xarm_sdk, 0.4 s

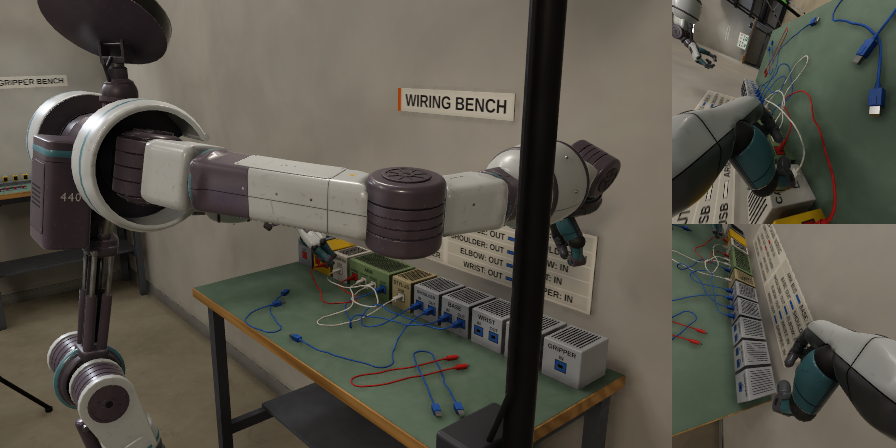R 763 -584 304, 15 -13 -98, 63 77 0, 14, tips 24 34 133, 26 83 136, 9 55 93. L 736 254 82, 50 -11 -86, 19 98 -1, 14, tips 24 -34 133, 26 -82 135, 9 -54 92. Base. Camera -370 -1276 739, 58 77 -27, 80 -60 -2
right.set_servo_cartesian([762.6, -583.9, 304.0, -179.9, 11.4, 140.8])
right.set_gripper_position(103)
right.move_thumb(23.9, 33.8, 133.3)
right.move_index(25.7, 82.8, 135.6)
right.move_middle(8.7, 54.6, 92.6)
left.set_servo_cartesian([736.4, 254.1, 82.1, -179.1, 30.9, 169.4])
left.set_gripper_position(99)
left.move_thumb(23.6, -33.7, 133.4)
left.move_index(25.8, -82.2, 134.9)
left.move_middle(8.6, -53.8, 92.2)
base.move(0.0, 0.0, 0.0)

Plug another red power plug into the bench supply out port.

right.set_servo_cartesian([762.5, -583.9, 304.8, -179.9, 11.4, 140.8])
right.set_gripper_position(100)
right.move_thumb(23.9, 33.1, 133.3)
right.move_index(25.0, 82.1, 135.5)
right.move_middle(8.7, 54.6, 92.7)
left.set_servo_cartesian([722.0, 124.7, 89.7, -179.0, 27.6, 167.7])
left.set_gripper_position(101)
left.move_thumb(23.1, -33.5, 133.3)
left.move_index(25.7, -82.2, 134.8)
left.move_middle(8.6, -53.9, 92.4)
base.move(0.2, 0.0, 0.0)
